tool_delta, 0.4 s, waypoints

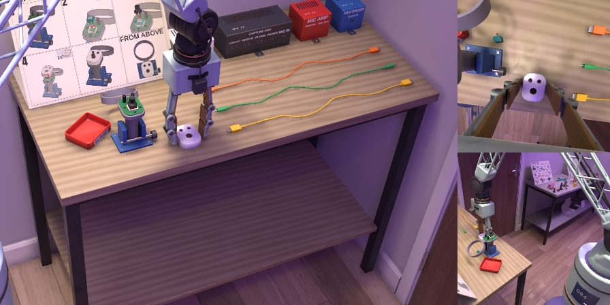R -10 1312 1463, 0 100 0, 90 0 43, 72. Base. Camera 1342, 5 69 73, 100 -7 0

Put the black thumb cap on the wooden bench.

R500500486500500500500 B500500500
